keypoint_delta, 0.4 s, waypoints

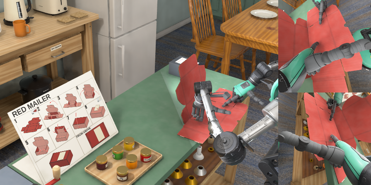R 523 1002 1593, -1 99 12, -96 2 -28, 74, tips 122 1 32, 27 148 91, 6 32 81, -9 30 78, -19 32 73. L 301 972 1376, -7 95 -30, -24 -31 -92, 75, tips 122 -1 32, 28 -149 89, 6 -33 83, -8 -30 78, -19 -32 72. Base. Camera 1805, 1 50 86, 100 -1 0

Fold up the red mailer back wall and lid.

R498518502511494500520505503t500500500i500491511m499505509r500500500l501500500 L498506503502502503500499494t500501500i498511514m500500500r500500500l501500500 B500500500
